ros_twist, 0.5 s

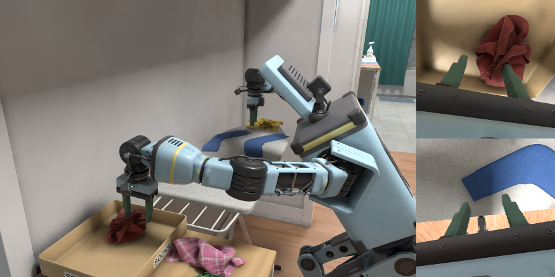R 430 -236 1031, 0 0 -100, 1 -100 0, 55. L 633 493 927, 6 0 -100, 100 -7 6, 62. Base. Camera 162 1256 1466, 29 -90 -33, -95 -31 -1

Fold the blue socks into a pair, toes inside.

right_twist: {linear: {x: 0.000, y: 0.000, z: 0.000}, angular: {x: 0.00, y: 0.00, z: 0.00}}
right_gripper: {position: 0.055}
left_twist: {linear: {x: -0.002, y: 0.023, z: 0.128}, angular: {x: 0.00, y: 0.00, z: 0.00}}
left_gripper: {position: 0.062}
cmd_vel: {linear: {x: 0.000, y: 0.000}, angular: {z: 0.000}}
